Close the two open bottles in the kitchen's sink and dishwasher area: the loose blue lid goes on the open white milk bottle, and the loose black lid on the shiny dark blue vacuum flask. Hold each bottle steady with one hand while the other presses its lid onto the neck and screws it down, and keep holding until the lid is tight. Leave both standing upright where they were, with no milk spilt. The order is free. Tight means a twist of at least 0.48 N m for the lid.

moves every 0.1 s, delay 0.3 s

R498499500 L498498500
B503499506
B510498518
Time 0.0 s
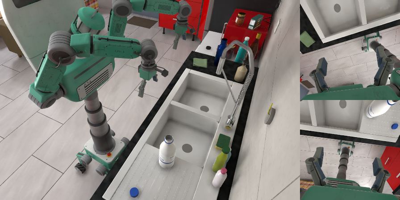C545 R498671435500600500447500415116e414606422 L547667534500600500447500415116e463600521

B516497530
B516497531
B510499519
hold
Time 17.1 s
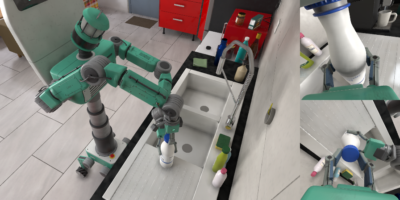C545 R523703385500600500483500599043e445626415 L523731382516533407401500483067e520703517

R499499501500518500500
R499499501499512500500
hold
hold
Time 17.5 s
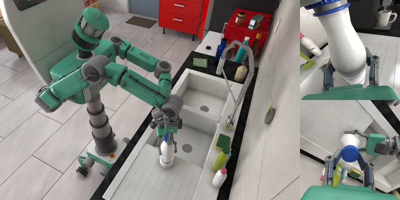C545 R523703385500600501506499600043e446626416 L523731382516533407401500483067e520703517

R498499501500503500529 L500498501500497500540
L500498501500497500540
L499498501500497500540
L499498501499497500540
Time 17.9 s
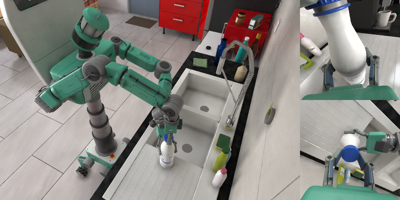C545 R523703385500600500512500599043e446626417 L523731382516533407401500483067e520703517

R499498501 L499498501500499500540
L499499501500499500529
hold
L498499501
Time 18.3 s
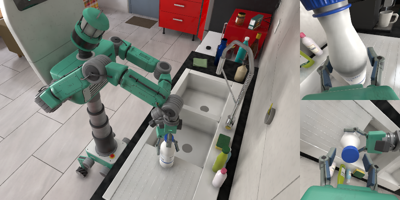C545 R523703385500600500514500599072e446626417 L523731383518533407402499481108e519704517

R499497501500499500500 L498497502
R498492501500495500500 L497496509
R496485503500489500500 L496492519
R493474513500479500500 L495487535e513499530
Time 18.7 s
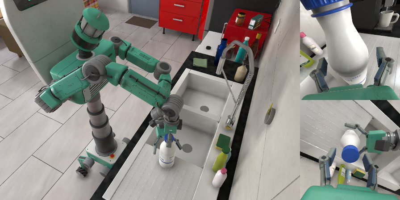C545 R523703385500600500514500599072e446626417 L523731383518532407402499480116e519705517

R490469522500471500500 L494482549500501500500e516498542
R491475524499467501500 L494481557501503500500e518487551
R494485521498465503500e497497496 L496481560502505500500e517475554
R497492517498464505500e500502488 L500483560506510500500e516454555
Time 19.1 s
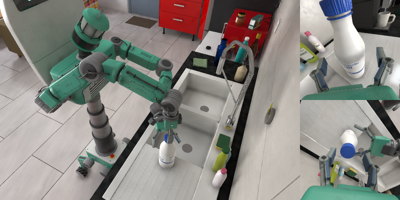C545 R521694389500600500485500599072e442621419 L521726396518533407402500480116e524705530

R498494514498466504500e501503491 L502486557508515500500
R498495511498474503500e502503497 L503488544507514501500
R497496509498483502500 L502491531506510501500
R497497507499486501500 L501493523505508500500
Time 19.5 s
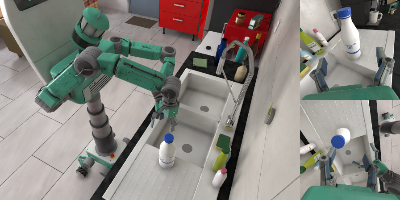C545 R519689396496600497441500581072e439618418 L521720419509538408400501491116e530695549

R498498506499486501500 L501494521505508499500
R498498506498486501500 L502494521504508499500
R498497509497484502500 L504492526505508499500
R498497511497482502500e503503500 L506491533506509499500
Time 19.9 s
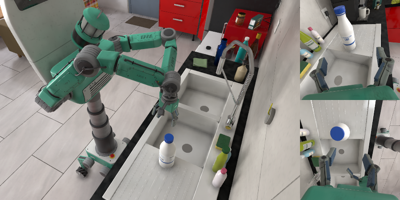C545 R519688400495600493421500561072e439618418 L522717433494544411400500506116e530669561

R498496512496480501500e501501496 L507490536507510498500
R499496514495477501500 L507491541509512497500
R500496518494471501500 L509490550511514497500
R501497521493467501500 L511488557512514496462
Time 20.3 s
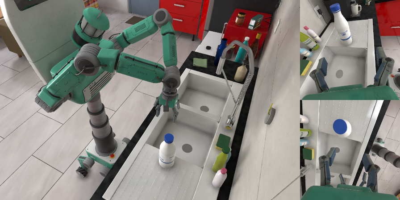C545 R519688405495599487408500539072e438617420 L524714445484550415402501519116e519635556

R501496522492465500500e495496500 L512488560513512495500
R501497517494473499500e497498487 L509491547511509496500
R499498506498488499500e502503477 L503496521
R499500498500497500500e506509472
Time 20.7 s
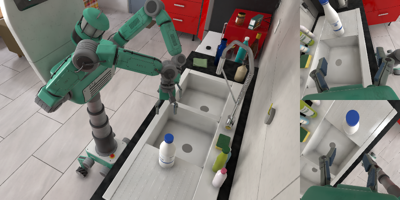C545 R520687413502597476400501495072e436614423 L529709468472563428407502537116e506618555

Re507513470
R498499498e508515472
Re508516473
R497498502500499500540e509517476 L498498504
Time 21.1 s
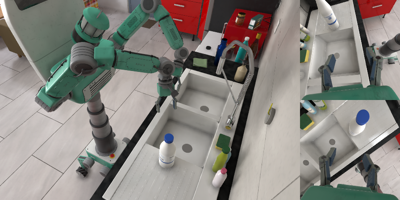C545 R521687416507596473403500476072e435614415 L531708477470569434410501543078e501613555

R500498508497487499540e505510486 L505495523504501497500
R502498517494474497540e499501497 L511491546509502495500
R502497523493467496540e495495500 L513487558511500494500
R502496524493465495535e494495498 L513487560512497494500
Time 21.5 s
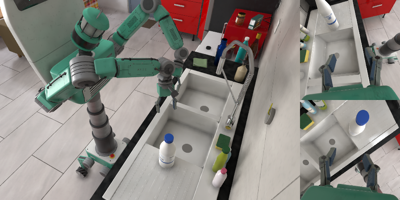C545 R521687417510596472405500469072e437620402 L532708480470571436410501543078e499612557

R503497524493465493500e494496495 L515488559513492494500
R504499522494466492500e494498492 L516488558513487495500
R504498523495466492500e495500489 L516488558513483496500
R504498525496466491500e496502487 L516488558513480496500
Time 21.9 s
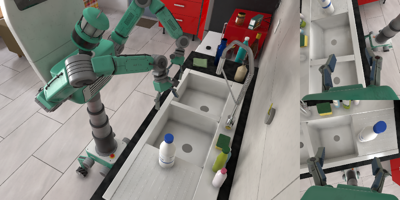C545 R522686426529591472428501430112e434617402 L538703503478581446409502541078e491606560

R505498528498467489500e497504486 L516488558514476497500
R506498530499467488500e499507485 L516488559514473499500
R507498533500467486500e502511484 L516487559513471500500
R508499537501468484500e506514485 L516487559513469501500
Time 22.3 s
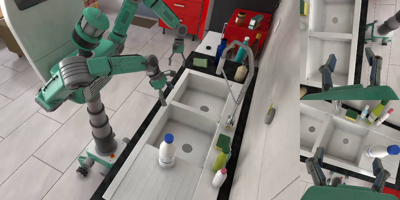C545 R525686437552584486472501404116e431616397 L545699529496591458401502515078e480599561

R510499544504470482500e512517490 L517488559513468503500
R513499551507472481500e518521495 L517488560512467504500
R514499556508477481500e527531497 L516488560511467505500
R513499558510482482500e535549494 L516488559510467505500
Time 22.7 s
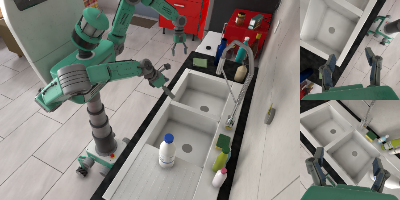C545 R529685453569571516522501402116e431620391 L552694555508597477404502471078e475597554

R513499556510487484500e539563494 L515489556508470505500
R513499548509492486500e536563501 L512490550506474505500
R510498535508496490500e526547506 L508491537505482504500
R504499522505498494500 L504494522503489503500
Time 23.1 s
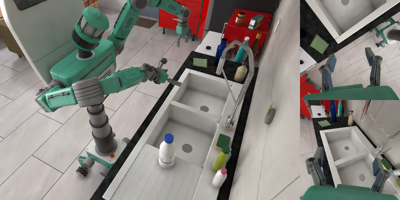C545 R534686478574547547553502415116e441632389 L559689580507600495429502430078e484601546

R500498509503500497500 L500495510502494501500
R498498501
R498498498501500499500
hold
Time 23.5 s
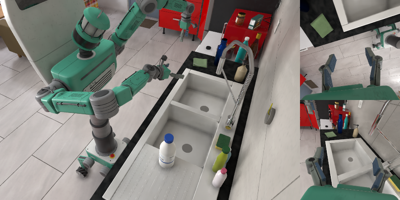C545 R539686492576533555558502419116e452652391 L564687595501600502448502415078e494607548

hold
hold
hold
L498499499
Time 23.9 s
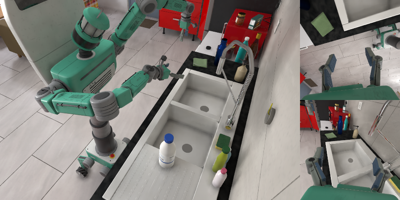C545 R539685492577532556558502419116e452653390 L563687594502600502448503414078e493607548

R497499499
L498498498
hold
hold
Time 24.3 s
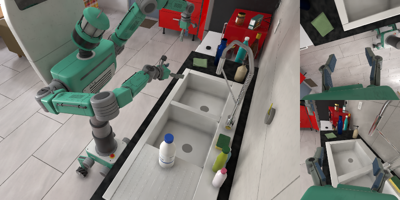C545 R539686492577532556558502419116e452653390 L563687595502600502448503415078e493607548

hold
B500501500
B501506500
B502513500
B504522500
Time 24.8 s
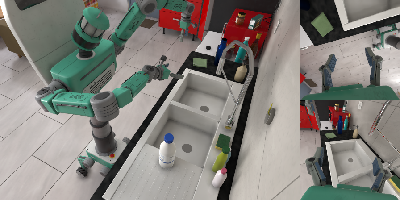C545 R538686492577532556558502419116e452654390 L563687594502600502448503415078e493607548

B505529500
B506536499
B507542499
B508547500
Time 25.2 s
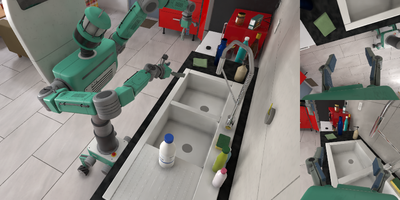C545 R542685496577532556558503419116e456654395 L566686598502600503448504415078e497607552

B509552500
B509556500
B510561500
B511565499
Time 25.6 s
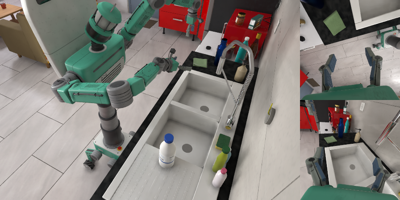C545 R554686512577532556558502419116e467653410 L579687615502600503448503415078e508608567

B512567499
B511569500
B511570500
B512571499
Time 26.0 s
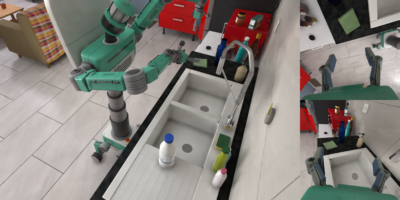C545 R570685534577532555558502418116e483654431 L596687636502600503448503415078e524607588

B512570499
B512568500
B511566500
B510563500
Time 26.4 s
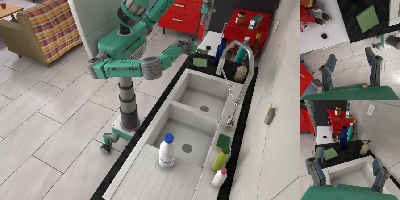C545 R589686560577532555558502418116e501654455 L615687662502600502448503415078e543607613

B510560500
B510554500
B508550499
B507544499
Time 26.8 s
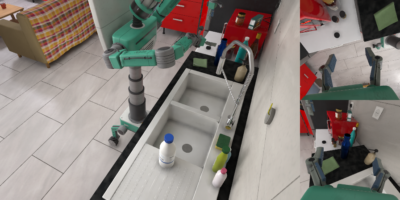C545 R607686583577533555558502418116e519654478 L633687685502600502448503415078e560607636

B506538500
B505531500
B504524500
B503517500
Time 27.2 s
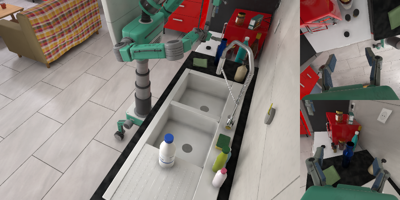C545 R620686599577533555557502418116e532654496 L646687702502600502448503415078e573607653

B502510500
hold
hold
R495499495 L492504501500495500500
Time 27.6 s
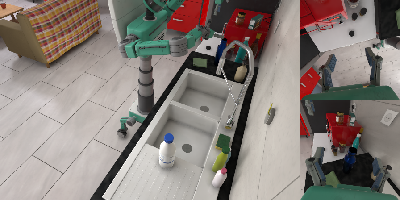C545 R626686607577533555557502418116e539654505 L652687710502600502448503415078e580607662

R493502492 L487513506500489500500
R492508488 L480526511500479500500
R491515486 L476535515499470500500
R494522488 L475538514499466500500e517514495
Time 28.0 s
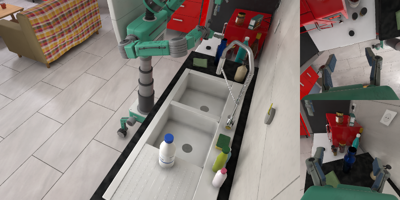C545 R625686605577532555557502418116e539654504 L649689709502600502452503412078e581607662

R499527492499500499500 L477538512500464500500e520518492
R502529496 L481538508500464500500e522520493
R504529499 L485538506500464500500
R506528502 L488538505500464500500
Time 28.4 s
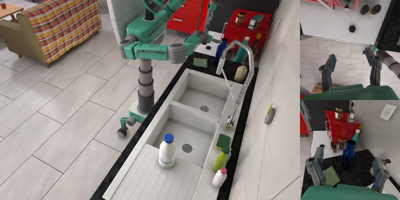C545 R623694600577532555557502418116e538660499 L640704715501600502495502400078e585610661

R506528503e506536505 L491538503500464500500
R507528504499500499500e505539507 L496538500500464500500e516517498
R508528504e504540509 L501539497500464499500e525534496
R507525505e503538510 L505539496499464499500e528542490
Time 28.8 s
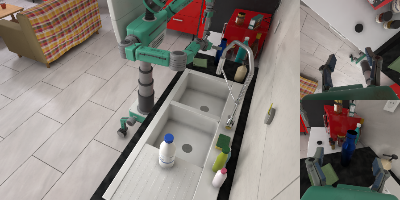C545 R625707600577532555558501418116e540672499 L634722718499600502549502413078e593618659

R506521505e502534511 L510538493499464499500
R504515503e501521508 L515538490500464499500
R501508502e501511506 L518537489500464499500
R500503501e501504504 L521535486500467499500
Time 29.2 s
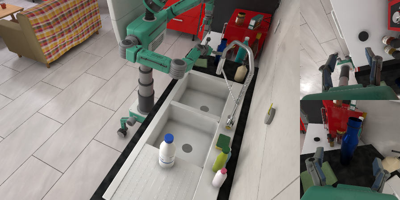C545 R629719602577532555558500418116e541689501 L636740717499600501587501451078e603632657

R499500500e501502503 L523531486500471499500
L519522488500478499500
L511512493500487499500
L504504496500494499500
